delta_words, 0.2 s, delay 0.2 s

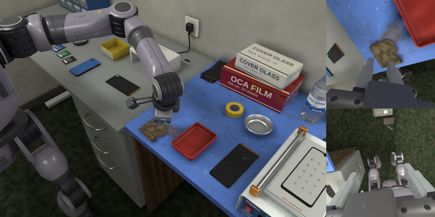R -339 275 219, 0 100 0, -71 0 -71, 94. L -39 576 554, -16 90 40, -3 40 -92, 30. Camera 667, -3 70 71, 100 5 0

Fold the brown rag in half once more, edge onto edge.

R right 0 L left 6 up 11 away 6 tipnear 9 cw 15 open 3
